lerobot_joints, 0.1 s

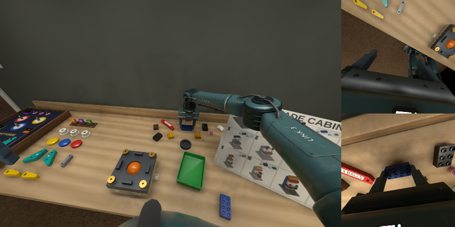R joints 85 18 -103 48 -84 76 -137, 613 -180 871, 0 0 -100, -23 -97 0, 63. L joints 154 88 -129 119 105 -109 33, 321 399 1102, 1 -1 -100, 0 -100 1, 110. Torso joints 406. Base. Camera 116 -12 1349, 80 -11 -59, -14 -99 0
{"right_j1.pos": 84.8, "right_j2.pos": 18.1, "right_j3.pos": -102.9, "right_j4.pos": 47.8, "right_j5.pos": -83.5, "right_j6.pos": 75.9, "right_j7.pos": -137.3, "right_grip.pos": 57, "left_j1.pos": 153.8, "left_j2.pos": 87.5, "left_j3.pos": -129.1, "left_j4.pos": 119.1, "left_j5.pos": 104.8, "left_j6.pos": -109.4, "left_j7.pos": 33.4, "left_grip.pos": 100, "t1.pos": 406.4, "forward.pos": 0.0, "left.pos": 0.0, "turn_left.pos": 0.0}

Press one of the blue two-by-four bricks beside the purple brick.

{"right_j1.pos": 84.9, "right_j2.pos": 18.0, "right_j3.pos": -103.0, "right_j4.pos": 47.7, "right_j5.pos": -83.6, "right_j6.pos": 75.9, "right_j7.pos": -137.2, "right_grip.pos": 47, "left_j1.pos": 153.8, "left_j2.pos": 87.6, "left_j3.pos": -129.1, "left_j4.pos": 119.1, "left_j5.pos": 104.8, "left_j6.pos": -109.4, "left_j7.pos": 33.4, "left_grip.pos": 100, "t1.pos": 406.4, "forward.pos": 0.0, "left.pos": 0.0, "turn_left.pos": 0.0}
